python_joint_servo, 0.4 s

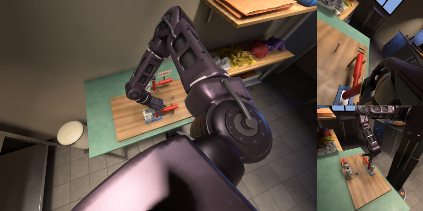R joints 96 31 -142 112 95 -75 -154, 328 -219 147, 0 0 -100, -68 -74 0, 14, tips 14 20 90, 15 56 91, 6 36 61, -9 34 54, -18 33 49. Torso joints 807. Base. Head -39 62. Camera 101 -43 709, 37 -30 -88, -64 -77 0
arm.servo_j([1.668, 0.548, -2.479, 1.954, 1.658, -1.308, -2.681])
arm.gripper.move(0.014)
arm.move_thumb(0.014, 0.020, 0.090)
arm.move_index(0.015, 0.056, 0.091)
arm.move_middle(0.006, 0.036, 0.061)
arm.move_ring(-0.009, 0.034, 0.054)
arm.move_little(-0.018, 0.033, 0.049)
torso.move(0.807)
base.move(0.000, 0.000, 0.000)
head.move(-0.688, 1.075)

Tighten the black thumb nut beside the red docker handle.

arm.servo_j([1.610, 0.775, -2.360, 1.761, 2.063, -1.193, -2.329])
arm.gripper.move(0.000)
arm.move_thumb(0.016, 0.031, 0.087)
arm.move_index(0.016, 0.046, 0.087)
arm.move_middle(0.006, 0.036, 0.057)
arm.move_ring(-0.009, 0.034, 0.051)
arm.move_little(-0.017, 0.033, 0.046)
torso.move(0.806)
